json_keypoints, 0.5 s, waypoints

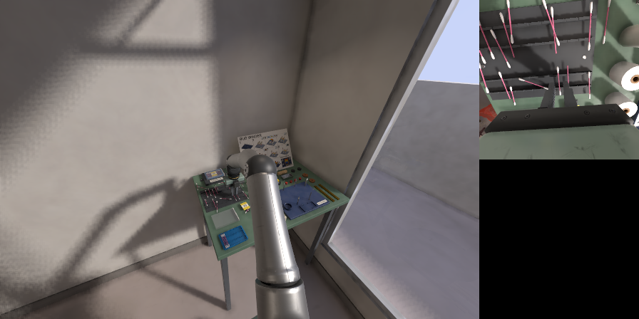R 671 -148 44, 0 0 -100, -1 -100 0, 15. Base. Camera 14 113 719, 77 -35 -53, -41 -91 0
{"arm": {"points": [670.6, -148.5, 164.1, 670.9, -130.3, 44.2, 670.6, -165.7, 44.1]}, "base": [0.0, 0.0, 0.000]}

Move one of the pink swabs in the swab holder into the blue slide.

{"arm": {"points": [670.9, -147.9, 142.3, 671.3, -129.8, 22.4, 671.0, -165.2, 22.3]}, "base": [-0.2, 0.0, 0.000]}
